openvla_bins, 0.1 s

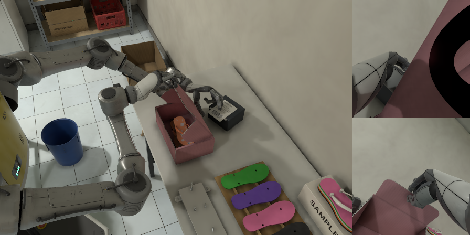R -15 -114 1141, 77 15 62, 52 -71 -47, 0, tips 19 49 131, 25 63 133, 7 64 131, -13 107 123. L 148 -31 1328, 36 93 -9, -89 37 26, 58, tips 13 -14 134, 26 -88 135, 7 -88 135, -11 -43 71. Base. Camera 1063, 0 -67 -74

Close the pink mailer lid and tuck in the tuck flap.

124 131 129 129 130 126 0 128 128 128 128 128 128 128 128 128 128 128 128 128 129 128 128 130 131 167 128 130 128 128 125 128 128 125 128 128 128 128 128 128 128
